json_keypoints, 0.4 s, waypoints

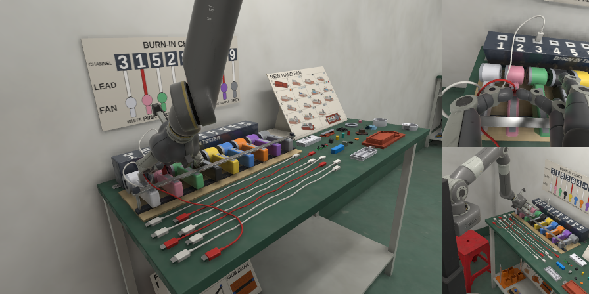R 765 -65 82, 66 -35 -67, -43 -90 5, 5, tips 0 -16 158, 30 95 176, 0 11 161, -30 94 176. Base. Camera 325 423 341, 45 -83 -33, -89 -45 -7
{"arm": {"points": [685.9, -22.5, 162.3, 770.2, -53.7, 81.8, 759.6, -75.8, 83.1], "thumb": [0.0, -16.4, 158.5], "index": [30.3, 94.7, 176.3], "middle": [0.0, 11.5, 160.9], "ring": [-30.3, 94.5, 176.0]}, "base": [0.0, 0.0, 0.000]}

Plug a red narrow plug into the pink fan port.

{"arm": {"points": [685.1, -23.1, 156.3, 768.9, -56.7, 76.7, 760.3, -74.8, 77.8], "thumb": [0.0, -5.1, 151.8], "index": [30.3, 93.8, 177.2], "middle": [0.0, -7.8, 149.0], "ring": [-30.3, 94.8, 175.8]}}
